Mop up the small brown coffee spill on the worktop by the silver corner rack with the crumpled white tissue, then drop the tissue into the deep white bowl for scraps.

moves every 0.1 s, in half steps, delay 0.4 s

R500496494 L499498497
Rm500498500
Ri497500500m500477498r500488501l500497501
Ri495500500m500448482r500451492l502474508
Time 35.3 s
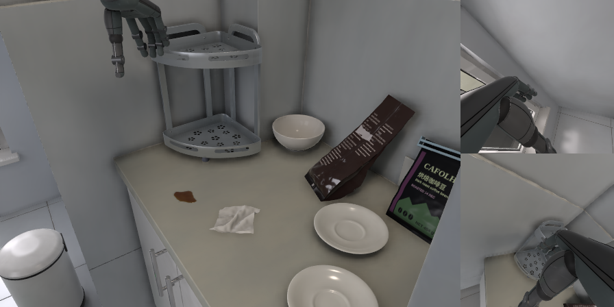C533 R443561439500600500522500597114t518487647i525624648m505625649r485625645l467623622e460477336 L207566549500600500477500403114t518513647i525376648m505376649r485375645l467377622e166553457

Ri494500499m502435454r502430465l507437495
Rm503453449r503440437l509428462
Rm502479463r503471444l505454445
Rl502486455
Rm500498492l500501483
Ri499501500m500500494r500500497l501500493
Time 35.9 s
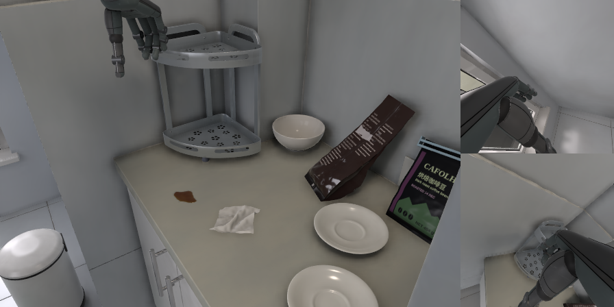C533 R443561439500600500522500597092t518487647i520622649m505572630r485576636l469593630e460477336 L207566549500600500477500403114t518513647i525376648m505376649r485375645l467377622e166553457

R505510489500502500500t500503501i499498500
R517534480500506500500t500507501i499494500
R535564469500510500500t500510501i500491500
R551590457500514500500t500511500i500490499
R565606447500516500500t500511500i500490500
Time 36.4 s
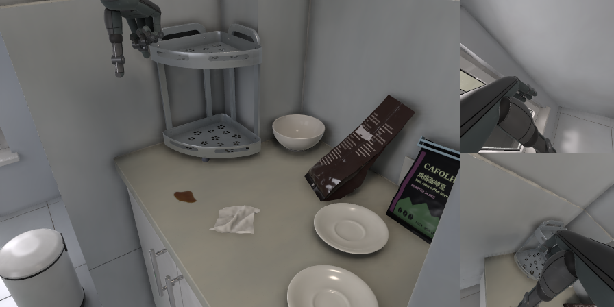C533 R443561439500600500522500597080t518487647i519619649m507551591r488547580l474546574e460477336 L207566549500600500477500403114t518513647i525376648m505376649r485375645l467377622e166553457

R571612440501518498500t500511500i500490498
R575610435501520498500t500510499i500489492
R576606432501520498500t500510495i500489486
R581600429501522498500t499511488i501491483
R584596426501522498500t501511483i501497492
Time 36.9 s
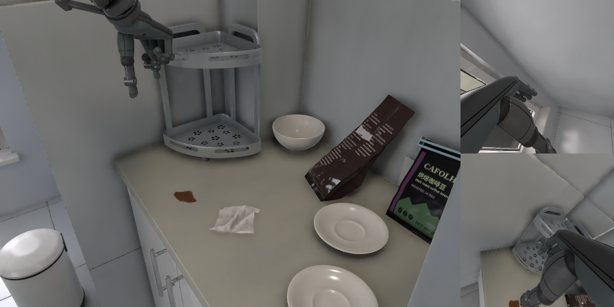C533 R450574435499600500529501596060t518501648i518606649m507552588r488547578l475546571e461491330 L207566549500600500477500403114t518513647i525376648m505376649r485375645l467377622e166553457

R587590422501522498500t501507486i501497494
R590588419500522500500t501504491i501497498
R590586419500522500500t499502499i500498499
R590586419499522497500t500508499i501493498m500500497r500501498l500501498
R590584419499522497500t500502499i500499499m501500500r500501500l500501500
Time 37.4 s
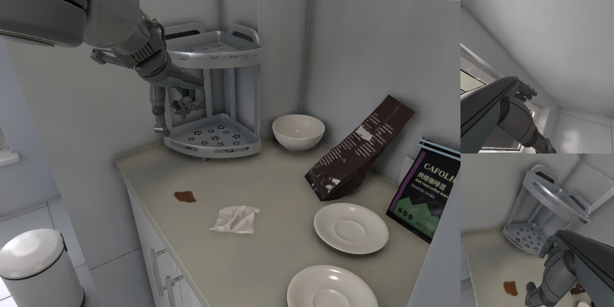C533 R466595422500600500542500591034t518519637i519590632m507552588r488547578l475546571e458508318 L207566549500600500477500403114t518513647i525376648m505376649r485375645l467377622e166553457

R590584419499520497500t501503498i501496498m500500499l500500499
R580576426501518498500t501498499i500503500m500500502r500500501l501500501
R568564437501514498500
R545544456501510498500t500498500
hold
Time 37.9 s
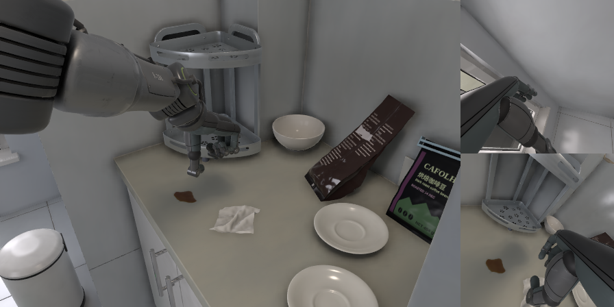C533 R482611408499600500553500584024t519526630i520585630m507552587r488548577l474547570e453520310 L207566549500600500477500403114t518513647i525376648m505376649r485375645l467377622e166553457

R509508490
hold
hold
hold
hold
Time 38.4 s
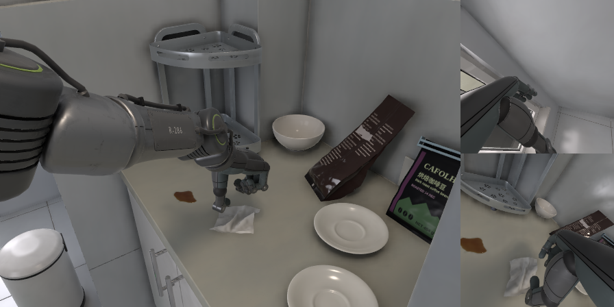C533 R497625395499600500562500578027t520525628i520587629m507552589r488548578l475547571e448530307 L207566549500600500477500403114t518513647i525376648m505376649r485375645l467377622e166553457

hold
R497496497
R497494497
hold
hold
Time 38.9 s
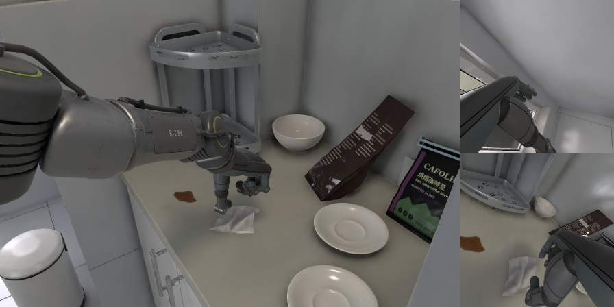C533 R497625395500600500562500578027t520525628i520587629m507552589r488548578l475547571e448531307 L207566549500600500477500403114t518513647i525376648m505376649r485375645l467377622e167553457

hold
R498500499
R497518501
R497542503500502500500
R496564505
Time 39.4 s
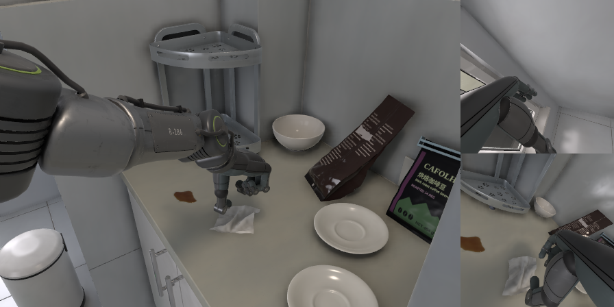C533 R497625395500600500562500578027t520525628i520587629m507552589r488548578l475547571e448530307 L207566549500600500477500403114t518513647i525376648m505376649r485375645l467377622e167553457

R496574505
R496566505
R497552503
R497538501
R498530499
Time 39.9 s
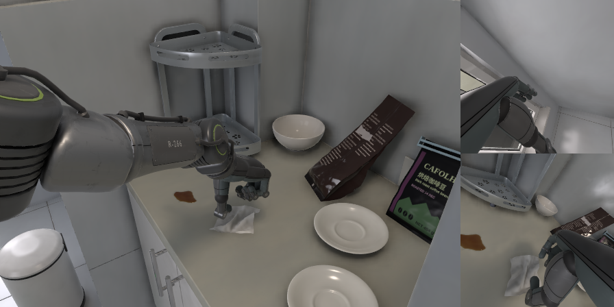C533 R497630395500600500563500578027t520525628i520587629m507552589r488548578l475547571e446537308 L207566549500600500477500403114t518513647i525376648m505376649r485375645l467377622e167553457

R496518499
R497510497
hold
hold
Ri499500501
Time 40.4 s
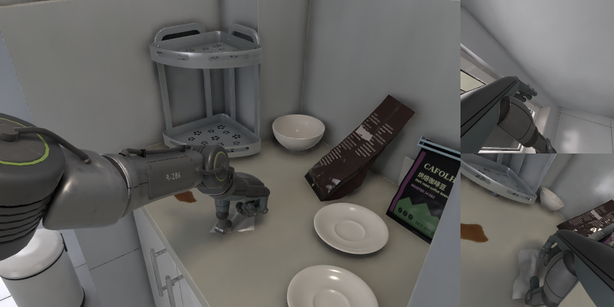C533 R497641396500600500563500578027t520525628i520587629m507552589r488548578l475547571e442549310 L207566549500600500477500403114t518513647i525376648m505376649r485375645l467377622e167553457

hold
hold
hold
R479500512
R459500529i499501501
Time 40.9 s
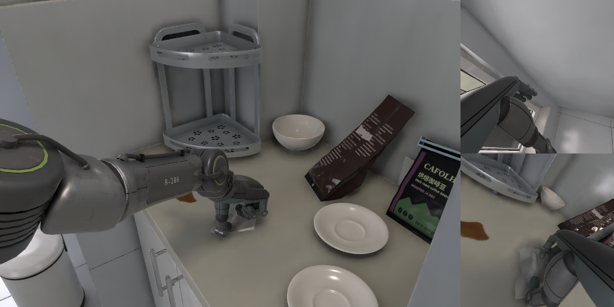C533 R497642396500600500563500578027t519525628i520587629m507552589r488548578l475547571e441550311 L207566549500600500477500403114t518513647i525376648m505376649r485375645l467377622e167553457

R437500547i499501502
R425500558
R418500562
R416500562
R424500554
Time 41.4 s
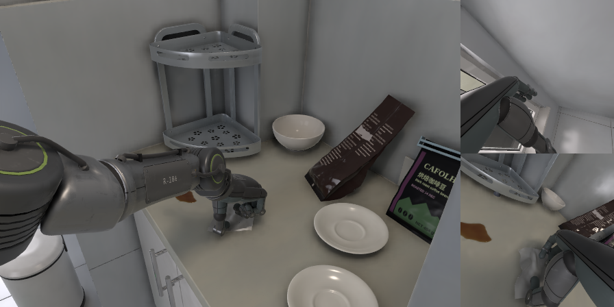C533 R495642398500600500563500578026t519525628i520586629m507552589r488548578l475547571e441551311 L207566549500600500477500403114t518513647i525376648m505376649r485375645l467377622e167553457

R436500545
R449502534
R458502527
R464502522
R466500521
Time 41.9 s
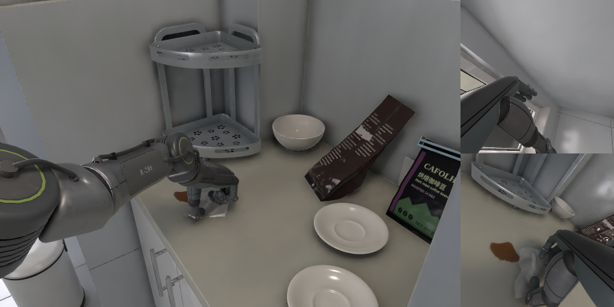C533 R480642410501600500563499578027t519525628i519586630m507552589r488548578l475547571e437558313 L207566549500600500477500403114t518513647i525376648m505376649r485375645l467377622e167553457

R467502519
R467502519
R467502519i500502501
R467502519
R467502519
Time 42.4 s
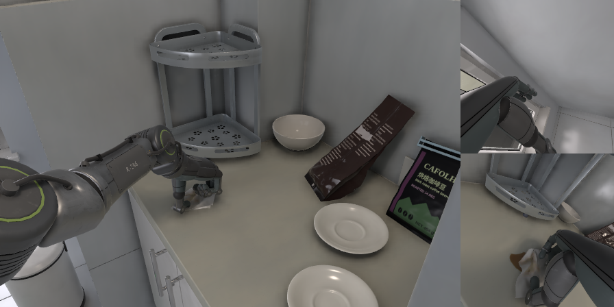C533 R472642416501600501563499578027t519525628i519587630m507552589r488548578l475547571e434564315 L207566549500600500477500403114t518513647i525376648m505376649r485375645l467377622e167553457

R467502519i500501500
R467502519
R467502519
R467500519i500500501
R467500519
